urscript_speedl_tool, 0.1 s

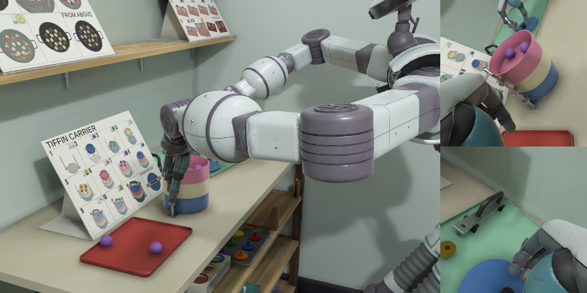R -66 578 1769, 0 100 -1, -92 0 40, 51, tips 21 22 153, 30 93 155, 6 93 155. L -124 490 1197, -16 98 -6, 20 -2 -98, 26, tips 21 -26 153, 22 -90 155, 8 -54 92. Base. Camera 635, 0 29 96, 100 -1 0

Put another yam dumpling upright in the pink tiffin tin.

speedl(in_tool([0.000, 0.000, 0.000, 0.00, 0.00, 0.00]), a=5) # right
rq_move(147) # right
set_thumb([0.000, 0.000, 0.000]) # right
set_index([0.000, 0.000, 0.000]) # right
set_middle([0.000, 0.000, 0.000]) # right
speedl(in_tool([-0.076, 0.168, 0.138, 0.10, -0.40, 0.22]), a=5) # left
rq_move(200) # left
set_thumb([0.000, 0.000, 0.000]) # left
set_index([0.000, 0.000, 0.000]) # left
set_middle([0.000, 0.000, 0.000]) # left
set_base([0.000, 0.000, 0.00])
